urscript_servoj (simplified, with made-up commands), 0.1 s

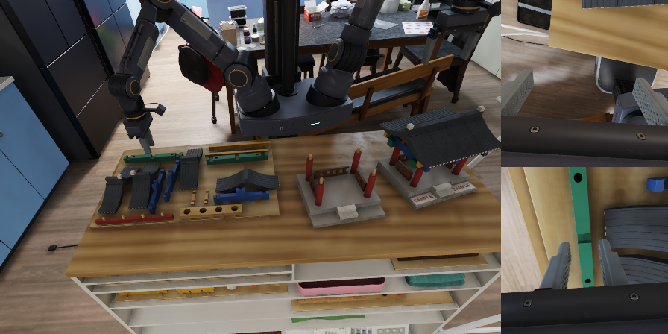R joints 108 26 68 100 -45 61 -108, 259 -559 71, 0 0 -100, 99 -14 0, 30. L joints 1 -5 -10 94 -20 87 -10, 339 371 287, 0 0 -100, 0 -100 0, 110. Torso joints 539. Base. Camera 1066 -274 650, -73 5 -68, 14 99 -8
right: servoj([1.8896, 0.4596, 1.1847, 1.7528, -0.7821, 1.0603, -1.8797])
right: rq_move(185)
left: servoj([0.0156, -0.0822, -0.1702, 1.6408, -0.3568, 1.5195, -0.1781])
left: rq_move(0)
set_torso([0.539])
set_base([0.000, 0.000, 0.0000])

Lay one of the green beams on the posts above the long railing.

right: servoj([1.8897, 0.4609, 1.1805, 1.7521, -0.7853, 1.0578, -1.8807])
set_base([0.000, 0.000, 0.0001])
